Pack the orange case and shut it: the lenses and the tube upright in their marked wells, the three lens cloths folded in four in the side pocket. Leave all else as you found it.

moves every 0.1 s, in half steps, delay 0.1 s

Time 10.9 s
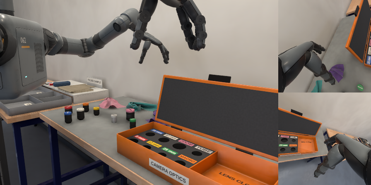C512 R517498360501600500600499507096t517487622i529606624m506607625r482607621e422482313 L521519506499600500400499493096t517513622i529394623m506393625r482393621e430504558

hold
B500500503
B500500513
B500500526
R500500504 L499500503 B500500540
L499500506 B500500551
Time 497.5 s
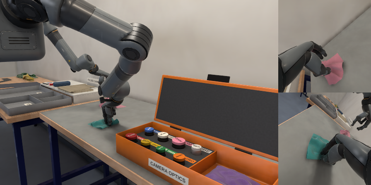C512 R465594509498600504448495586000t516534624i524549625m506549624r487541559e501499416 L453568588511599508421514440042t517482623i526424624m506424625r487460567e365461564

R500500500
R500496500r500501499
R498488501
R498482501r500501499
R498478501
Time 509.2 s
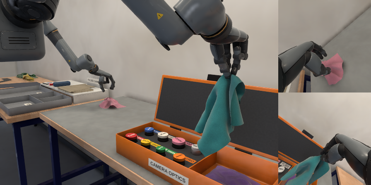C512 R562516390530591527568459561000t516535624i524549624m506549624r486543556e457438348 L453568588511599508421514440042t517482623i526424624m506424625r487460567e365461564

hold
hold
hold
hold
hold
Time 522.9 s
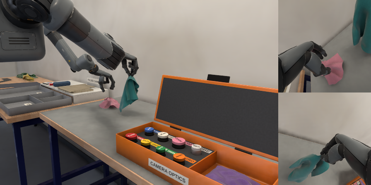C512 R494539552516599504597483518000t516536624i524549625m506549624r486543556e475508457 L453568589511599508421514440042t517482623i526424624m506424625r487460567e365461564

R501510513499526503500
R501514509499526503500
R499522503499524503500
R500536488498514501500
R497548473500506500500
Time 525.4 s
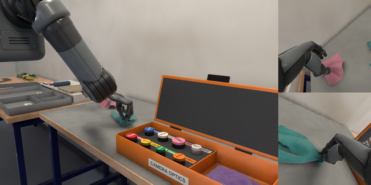C512 R487588503507600500600493495000t516536624i524549625m506549624r486543556e472532415 L453568588511599508421514440042t517482623i526424624m506424625r487460567e365461564

R496506467499500503500
R495504477e506498480
R497502488
hold
hold
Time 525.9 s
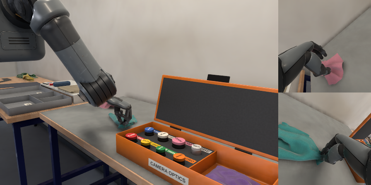C512 R486590497505600500600495495000t516536624i524549625m506549624r486543556e473531410 L453568588511599508421514440042t517482623i526424624m506424625r487460567e365461564

hold
Rt503517494i499493497m500496498r500500501
Rt502504497i501506500m500508500r500499505
Rt501489499i502518501m500520501r500498508
Rt501483500i502521500r500500507
Rt500482501m500518501r500499506
Rt500491500i501510499m500509500
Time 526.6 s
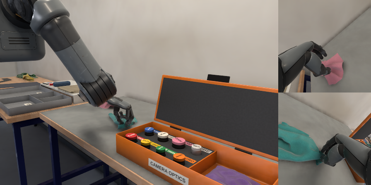C512 R486590497505600500600495495025t517525623i525567625m506567624r487541564e473531410 L453568589511599508421514440042t517482623i526424624m506424625r487460567e365461564

Rt500497500
hold
hold
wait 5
R500498500
hold
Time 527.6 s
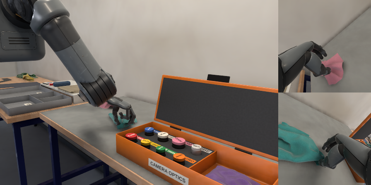C512 R486590497505600500600495495037t517520623i526574624m506574624r487540566e473531410 L453568588511599508421514440042t517482623i526424624m506424625r487460567e365461564

hold
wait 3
R500488500500498500500 L500500496t500499500m500501500
R502474499500494500500 L499502491499502503500t500494499i500502500m500503499r500500499
R503460501501488497500 L499502487499504503500t500498500i500501500m500502500e491506501
R503454505501482497500 L501504483498506501500t500497500i500501500m500502500
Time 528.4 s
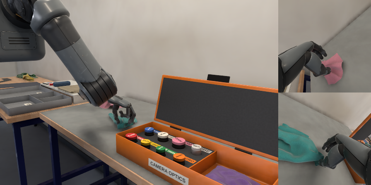C512 R487586497506600500600494498037t517520623i526574624m506574624r487540566e475530408 L453568587511599508420513441038t517479623i526425624m506425624r487460567e365461564

R505458516499474498500 L498506478498510501500t501492499i500504500m500504499r500500498
R507468529500468500500 L499508469499512503500t501500500i500500501m500501500r500500501
R510482538500466500500 L498510468499512503500t500503500i500501500r500500501
R511494543500466500500e528476513 L501508468499512503500m500498501
R514498544500466500500 L499508469498510504500
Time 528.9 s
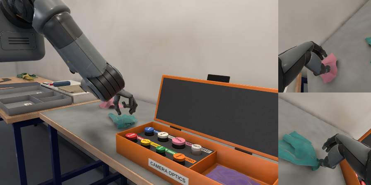C512 R488578504507600501597493524037t517520623i526574624m506574624r487540566e481525409 L453570580509599506415511449035t517478623i526426625m506427624r487460567e364463564

R511498543500466500500 L500508467497510502500
R511498543500466500500 L500510467498512501500
R511498543501464502500 L501510468499512503500
R511498543501466502500 L504512469499510503500
R511498543501466502500 L505512471498510501500
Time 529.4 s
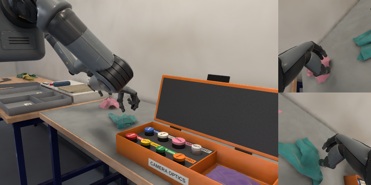C512 R491577515506600503586494551037t517520623i526574624m506574624r487540566e486521412 L453572572508600504410508457037t517480623i526427624m506426625r487460567e364464564

R513498542500466500500 L504512469498510501500
R514498544500464500500e522474519 L506512468499510503500
R511498543501466502500e521474522 L506510468499510503500
R513498542501466502500 L507510470498508501500
R511498536500470500500 L504510473498508501500
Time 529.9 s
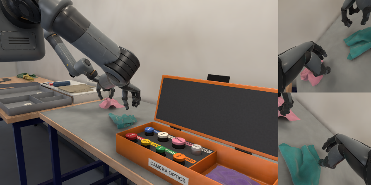C512 R494577528503600504562495578037t517520623i526574624m506574624r487540566e491514419 L455576563506600502406506466037t517480623i526427624m506426625r487460567e367466564

R508498531500476500500 L502508477498508501500
R505498523500482500500 L503506482
R504498517500488500500 L502504489500504500500e510498501
R500498507501494502500 L501502494e509496499
R501498502 Le503498501
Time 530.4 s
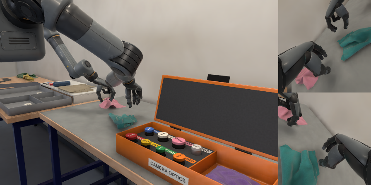C512 R496577534503600504548495588037t517520623i526574624m506574624r487540566e493511422 L455578558505600501405505471037t517480623i526427624m506426625r487460567e369467563

hold
hold
R498502501500496500500t500503500i500499500m500498500
R499506503500490500500t500502500i500501500m500499500
R499508506499486498500t500507499i500498500m500497499r500500499
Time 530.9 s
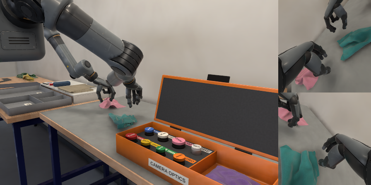C512 R496577535502600505546495589037t517520623i526574624m506573624r487540566e493511422 L455578558505600501404505471037t517480623i526427624m506426625r487460567e369467563

R499512506499482498500t500502500i500497500m500498500r500500501
R498514508500476500500t500504500i500498500m500498500r500500499
R498516511498472501500t500499501r500500501
R498516511498470501500t500502500i500499500m500499500
R497518509498470501500t500508498i500496499m500496499r500500498
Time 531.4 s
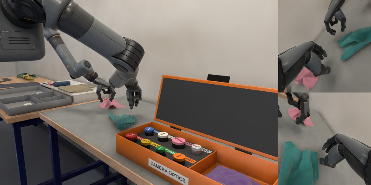C512 R496581537501600504526496597029t517525624i526571624m506570624r487540566e495507426 L455578558505600501404505471037t517480623i526427624m506426625r487460567e369467563

R497518509498470501500t500499500i500499500m500500501r500499500
R498516511500472500500m500501501r500500501
R499514510500474500500i500501501r500500501
R498512508500478500500
R499508506500484500500
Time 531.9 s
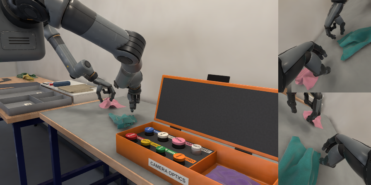C512 R495585540500600503500497600029t517524623i526570624m506570625r487540567e496501433 L455578558505600501404505471037t517480623i526427624m506426625r487460567e369467563

R499506503500490500500
hold
hold
hold
R498502501
R497506502
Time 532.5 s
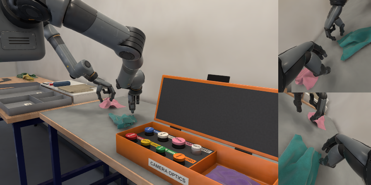C512 R495586540500600503493497600029t517524624i526570625m506570625r487540567e496499435 L455578558505600501404505471037t517480623i526427624m506426625r487460567e369467563

R495512503
R493516504
R494520502
R496524500
R498524501
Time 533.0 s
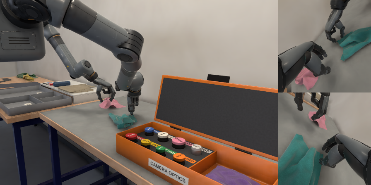C512 R493590541500600503494497600029t517524624i526570625m506570625r487540567e494502437 L455578558505600501404505471037t517480623i526427624m506426625r487460567e369467563

R498518501
R498512501
R500510500
Re501494509
hold
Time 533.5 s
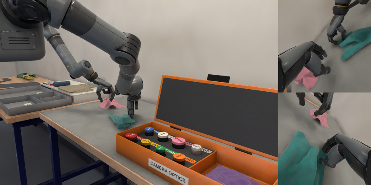C512 R493594541500600503494497600030t517524624i526570625m506570625r487540567e492503438 L455578558505600501404505471037t517480623i526427624m506426625r487460567e369467563

Rt500499500
hold
R502502499t500503500i500497500m500497500
R501502497t500505500i500495500m500494500
R501502494i500495500
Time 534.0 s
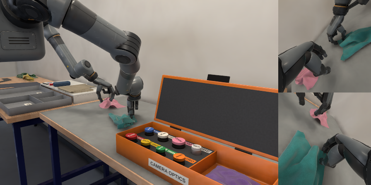C512 R493594541500600503494497600026t517525624i525567625m506568625r487540567e493503438 L455578558505600501404505471037t517480623i526427624m506426625r487460567e369467563

R501502494t500505500i500495500m500494500
R501502494t500504500i500495500m500494500
R501502494t500504500i500495500m500494500
R501502494t500504500i499495500m500494500
R501502494500498500500t499504500i499494500m500494500
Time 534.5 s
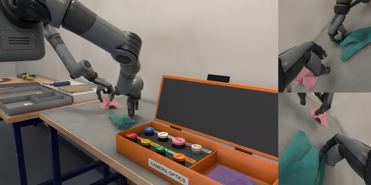C512 R493594540500600503494497600012t517531624i525560625m506558625r487540567e493503437 L455578558505600501404505471037t517480623i526427624m506426625r487460567e369467563

R500502496t499504500i499494500m500494500
R501502494500500500500t499504500i499494500m500494499
R500502493t500505500i499493500m500494499
R501502494t500505500i499493499m500494500
R501502494t500505500i499494499
